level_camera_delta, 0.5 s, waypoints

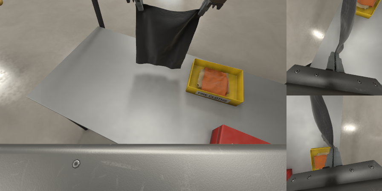R 229 286 536, -9 93 36, 13 -34 93, 2. L -10 286 570, 21 93 31, -13 34 -93, 2. Base. Head 0 61. Camera 672, 0 87 48, 100 0 0

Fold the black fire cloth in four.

R531500495500506500498 L532500506500506500498 B494500519
